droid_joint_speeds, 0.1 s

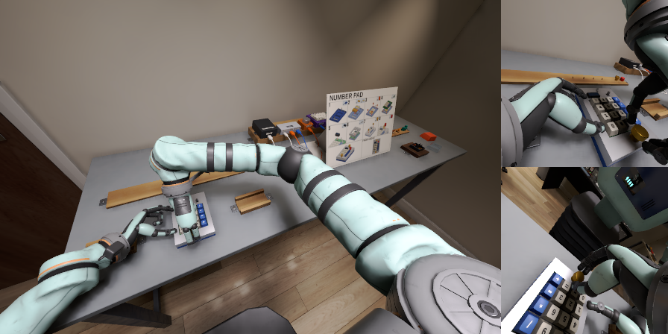R joints 84 28 -66 86 156 -124 -55, 397 -7 52, -1 0 -100, -100 9 1, 22, tips 13 22 104, 20 57 105, 5 57 105. L joints 27 44 -34 123 49 -43 91, 457 46 35, -1 -87 -50, -100 2 0, 38, tips 16 -5 105, 16 -73 106, 6 -37 61. Torso joints 188. Base. Camera 174 -35 489, 62 -34 -70, -40 -91 8

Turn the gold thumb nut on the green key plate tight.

[0.00, 0.01, 0.00, 0.02, 0.00, 0.00, 0.00, 0.72, 0.000, 0.000, 0.000, 0.000, 0.000, 0.000, 0.000, -0.015, 0.000, 0.00, 0.00, 0.00, 0.00, 0.00, 0.00, 0.00, 0.54, 0.000, 0.000, 0.000, 0.000, 0.000, 0.000, 0.000, 0.000, 0.000, 0.000, 0.000, 0.000, 0.00]
